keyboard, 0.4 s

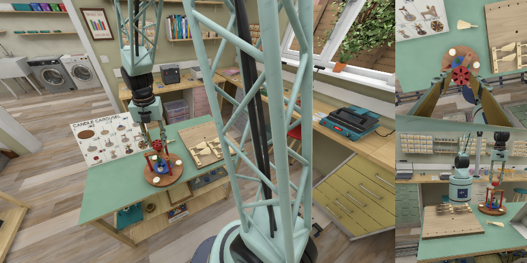R -218 498 497, 0 100 1, 99 0 12, 55. Base. Camera 758, 0 65 76, 100 0 0

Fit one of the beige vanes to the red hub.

> z18
